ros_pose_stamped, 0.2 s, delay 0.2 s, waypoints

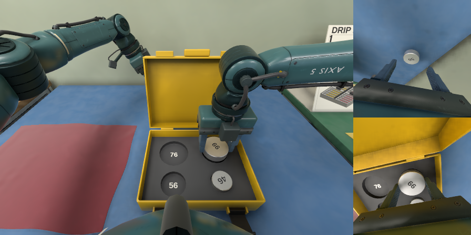R 343 -103 874, 1 0 -100, 1 -100 0, 64. L 658 99 900, 11 -41 -90, 96 26 0, 80. Base. Head 0 42. Camera 113 0 1183, 74 0 -67, 0 -100 0
right_pose: {position: {x: 0.3435, y: -0.1030, z: 0.8742}, orientation: {x: -1.000, y: -0.006, z: -0.005, w: 0.001}}
right_gripper: {position: 0.0637}
left_pose: {position: {x: 0.6583, y: 0.0988, z: 0.8996}, orientation: {x: 0.593, y: 0.775, z: -0.132, w: 0.174}}
left_gripper: {position: 0.0797}
base: {forward: 0.0000, left: 0.0000, turn_left: 0.000}
head: {pan: 0.000, tilt: 0.732}

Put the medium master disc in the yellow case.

right_pose: {position: {x: 0.3434, y: -0.1037, z: 0.8661}, orientation: {x: -1.000, y: -0.006, z: -0.006, w: 0.001}}
right_gripper: {position: 0.0542}
left_pose: {position: {x: 0.6579, y: 0.0985, z: 0.9001}, orientation: {x: 0.593, y: 0.775, z: -0.132, w: 0.174}}
base: {forward: -0.0010, left: 0.0000, turn_left: 0.000}
head: {pan: 0.000, tilt: 0.731}
